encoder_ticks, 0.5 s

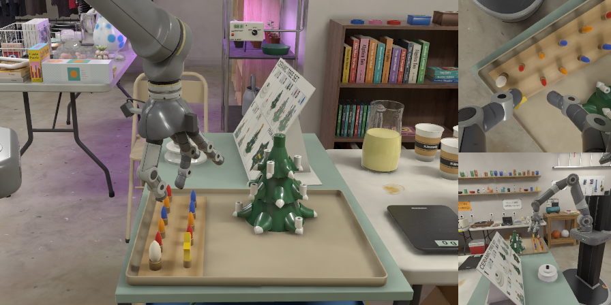R joints 38 14 -3 111 -13 63 -96, 433 -303 151, 4 3 -100, 81 58 5, 35, tips 0 -30 176, 30 124 158, 0 28 178, -30 124 158. Torso joints 674. Base. Camera 193 -1164 555, 36 86 -36, 93 -38 2
2478,2211,2011,3316,1905,2760,959,35,0,-30,176,30,124,158,0,28,178,-30,124,158,674,0,0,2048

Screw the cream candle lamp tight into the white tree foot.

2515,2231,1993,3327,1926,2726,927,36,0,-31,176,30,126,157,0,29,178,-30,126,157,674,0,0,2048
